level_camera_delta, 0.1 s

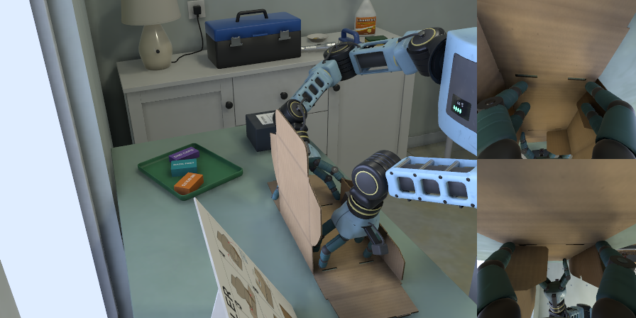R 139 635 1002, 18 64 -75, 97 0 23, 112, tips 18 -68 129, 19 65 130, -19 84 120, -19 -95 113. L 168 633 799, -19 94 29, -94 -9 -34, 84, tips 19 50 131, 19 -50 131, -19 -50 131, -19 48 131. Base. Camera 661, -3 46 89, 100 6 0

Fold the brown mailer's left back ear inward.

R500505500500500500500t501500500i500499501m500496503r500504504 L498495503500500500499t500499500i500501500m500500500r500501500 B500500500
